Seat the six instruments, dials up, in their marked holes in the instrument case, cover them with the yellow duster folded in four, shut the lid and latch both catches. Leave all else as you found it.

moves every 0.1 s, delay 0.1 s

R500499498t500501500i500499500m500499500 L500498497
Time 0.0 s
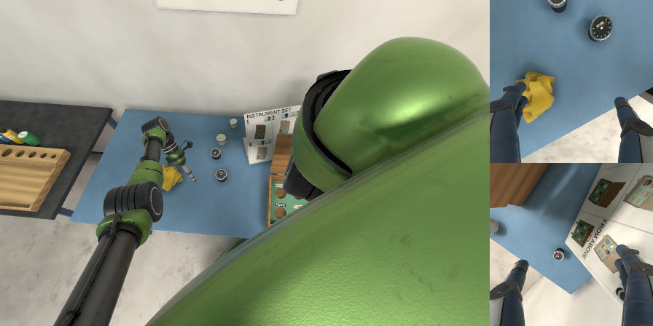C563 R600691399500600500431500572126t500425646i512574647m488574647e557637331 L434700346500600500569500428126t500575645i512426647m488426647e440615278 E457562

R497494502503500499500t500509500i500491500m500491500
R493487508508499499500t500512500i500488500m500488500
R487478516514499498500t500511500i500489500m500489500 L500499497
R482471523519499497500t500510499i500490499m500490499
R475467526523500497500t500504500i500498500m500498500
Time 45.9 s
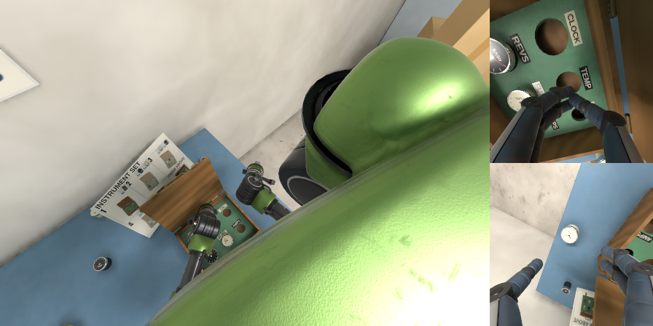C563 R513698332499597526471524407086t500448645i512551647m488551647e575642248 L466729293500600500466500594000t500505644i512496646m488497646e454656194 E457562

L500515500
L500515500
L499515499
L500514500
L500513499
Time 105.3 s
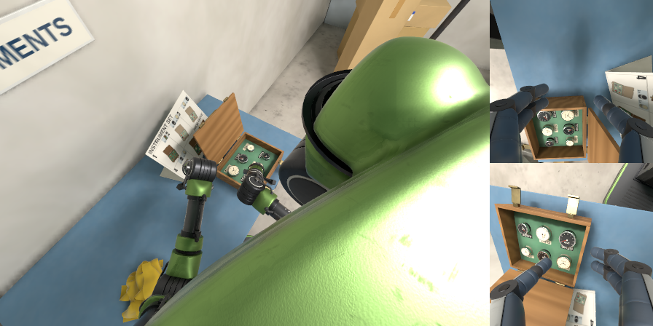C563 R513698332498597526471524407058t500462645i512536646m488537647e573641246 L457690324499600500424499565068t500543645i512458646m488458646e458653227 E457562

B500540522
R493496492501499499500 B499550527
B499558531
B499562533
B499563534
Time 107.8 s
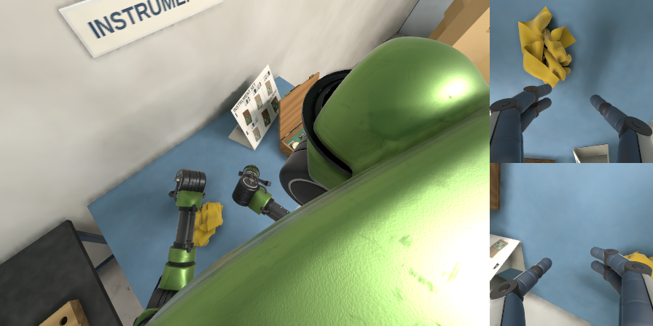C563 R507702330498597522473521406058t500462645i512536646m488537647e574644253 L448701318500600500432500573052t500534645i512465646m488465646e457655220 E457562

R442540483489495499500 L463542476501513500500
R441540483489495498500 L464541476500513500500t500504500
R443539483489495498500 L465541476500512500500
R450533485490495499500 L470535480501511500500
R461526488492496499500 L476528483501509500500
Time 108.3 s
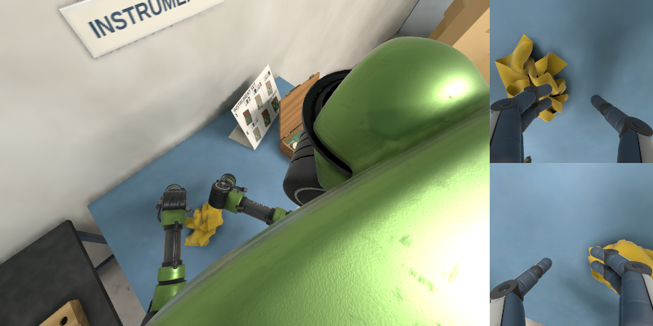C563 R482720323500600506481506402058t500462645i512536646m488537647e556654272 L432720308500600499448501585058t500538645i512463646m488463646e456656208 E457562

R475516492 L485517490
R487508495 L493509494
L498503497
hold
hold
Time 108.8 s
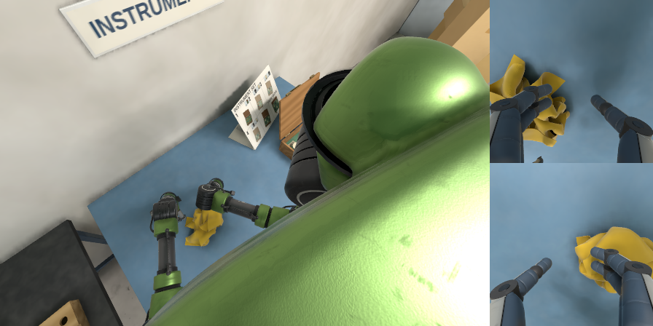C563 R473726320501600501484501401058t500462645i512536646m488537647e550655274 L427726305500600500453500589058t500538645i512463646m488463646e456656206 E457562

hold
hold
R501500500
L501499500
R502500500
hold
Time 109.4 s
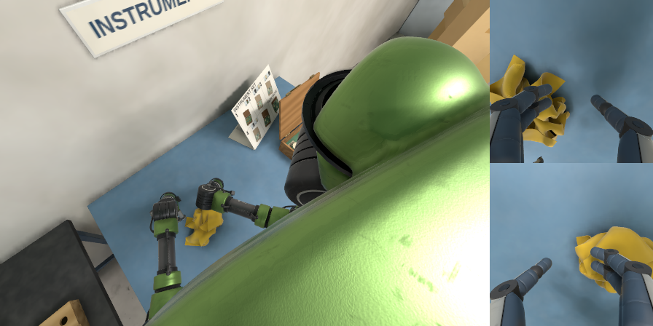C563 R473726321501600501484501401058t500462645i512536646m488537647e550655274 L427726305500600500453500588058t500538645i512463646m488463646e456656206 E457562

R501499500 L501500500
hold
hold
hold
E508501
E532503
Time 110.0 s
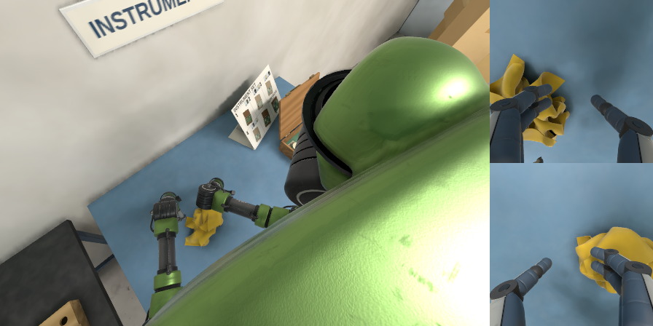C563 R474726321501600501483501401058t500462645i512536646m488537647e550655274 L428726305500600500454500589058t500538645i512463646m488463646e456656207 E457562

E565506
E595509
E613511
E613511
E594510
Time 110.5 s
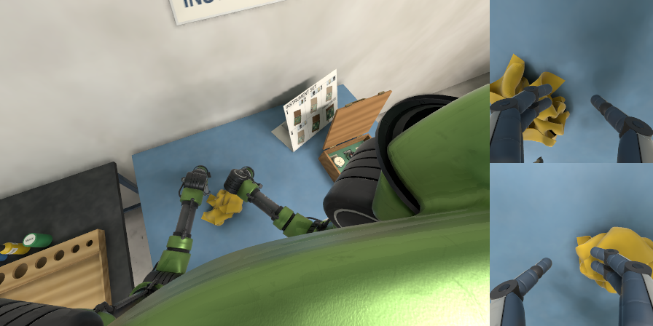C565 R517725326501600500441501420058t500462645i512536646m488537647e564654250 L469726333500600500499500600058t500538645i512463646m488463646e449656232 E484565

E561506
hold
hold
hold
hold
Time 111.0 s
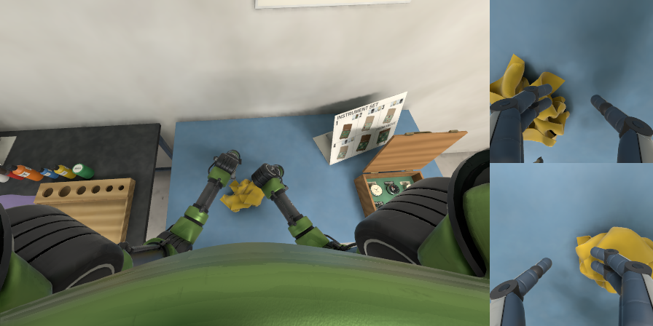C567 R536725322501600500425501434058t500462645i512536646m488537647e566654237 L491725339500600500520500598058t500538645i512463646m488463646e450655244 E496566

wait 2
R501502500500509501500 L500502499
R503504502501519502500 L501506499
R504506504502530503500 L501509499
R505508505502538504500 L501510500
R506509507502543505500 L501510500
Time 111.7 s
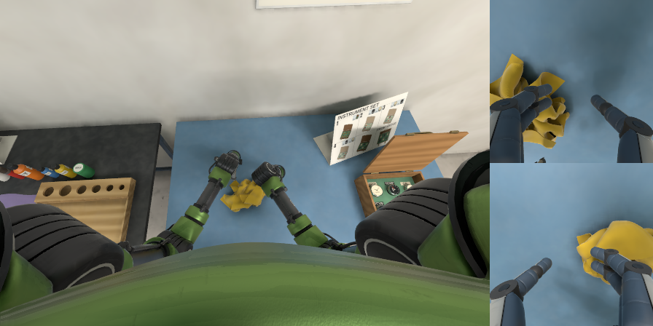C567 R537726322499600501415500448058t500462645i512536646m488537647e565655239 L491727339500600500520500598058t500538645i512463646m488463646e450655245 E496566

R507510506502545505500 L501510500
R507509506502546504500 L501510499
R506509506501546504500 L501510499
R505509505501546505500 L501509499
R505510505500546506500 L501510500
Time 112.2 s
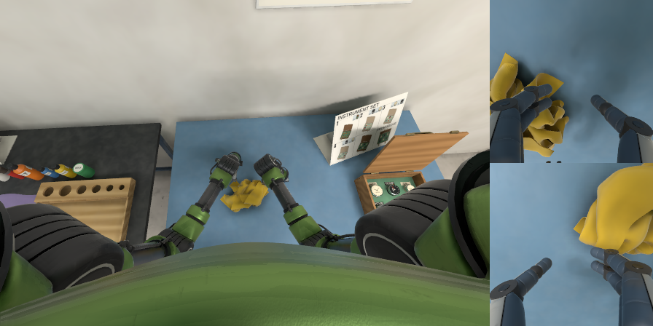C567 R540731326494600507401493515058t500462645i512536646m488537647e560655248 L492732339500600500520500598058t500538645i512463646m488463646e451655246 E496566

R504510503498546507500 L502510500
R503510503497545508500 L502510500
R501511501495544510500 L501510499
R499511499494543513500 L501510499
R496511495491541517500 L501510499
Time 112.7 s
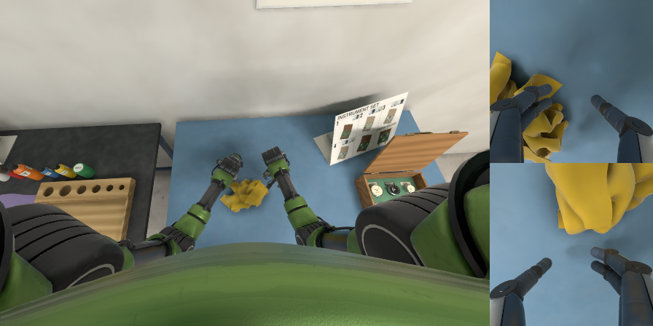C567 R541735327489599510427485567058t500462645i512536646m488537647e558655253 L492736339500600500520500598058t500538645i512463646m488463646e452655247 E496566

R493511492489539521500 L501510499
R492510492490533520500 L501509500
R492509492492526517500 L501509500
R488511497495516511500 L501510500
R484514501 L501511500
